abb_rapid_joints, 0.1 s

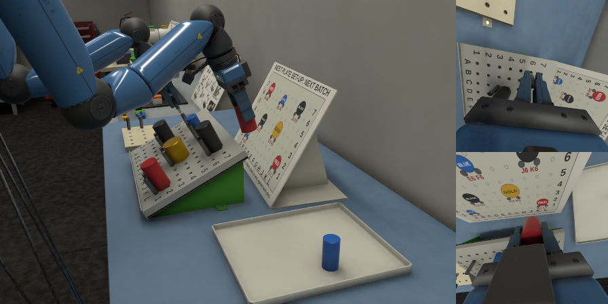R joints -9 14 104 -10 -100 25, 570 -181 202, 33 -13 -94, -34 -94 1, 39. L joints -17 6 109 -11 -90 -92, 544 115 182, 45 5 -89, 86 -31 42, 11. Torso joints 773. Base. Camera -27 -945 474, 54 76 -36, 81 -59 -4
T_ROB_R: MoveAbsJ [-8.7,14.1,104.0,-10.3,-99.7,25.3], vmax, fine, tool0;
T_ROB_R: g_MoveTo 39.5;
T_ROB_L: MoveAbsJ [-17.2,6.2,108.7,-10.6,-89.8,-92.4], vmax, fine, tool0;
T_ROB_L: g_MoveTo 10.9;
Set_torso [772.9];
Set_base [0.0,0.0,0.0];

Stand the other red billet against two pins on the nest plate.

T_ROB_R: MoveAbsJ [-10.3,14.3,104.1,-10.9,-99.5,26.7], vmax, fine, tool0;
T_ROB_R: g_MoveTo 29.5;
T_ROB_L: MoveAbsJ [-17.7,6.0,107.8,-10.3,-88.0,-92.0], vmax, fine, tool0;
T_ROB_L: g_MoveTo 0.0;
Set_base [0.0,-0.1,0.0];
